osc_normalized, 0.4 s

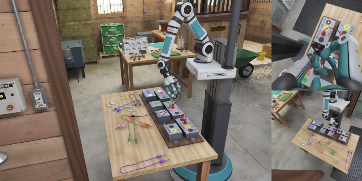R 313 229 212, -36 44 -82, 83 -25 -50, 25, tips 0 28 100, 26 -9 109, 16 12 148, -9 11 146, -26 -9 108. Base. Camera 621 1569 891, 0 -91 -42, -100 3 -5

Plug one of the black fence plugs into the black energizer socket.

[-0.073, -0.105, -0.060, 0.134, 0.234, -0.358, 0.87, 0.000, 0.000, 0.000, 0.000, 0.000, 0.000, 0.000, 0.000, 0.000, 0.000, 0.000, 0.000, 0.000, 0.000, 0.000, 0.000, 0.000, 0.000]
